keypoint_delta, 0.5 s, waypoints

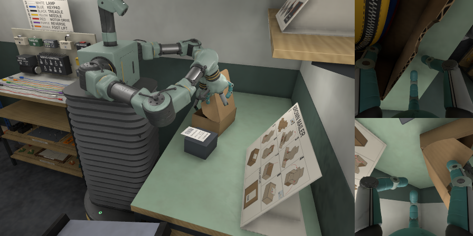R 214 433 923, 44 85 29, -14 -25 96, 68, tips 0 -22 133, 71 41 147, -19 11 133. L 153 621 1193, 0 100 9, -90 4 -43, 74, tips 0 27 147, 70 -41 147, -23 -13 146. Base. Camera 645, 0 49 87, 100 -1 0

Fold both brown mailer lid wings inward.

R500500500502501496499500505t500499500i499501499m500500500 L494500489504500501496500497t500500500i500501500m500500500 B500500500
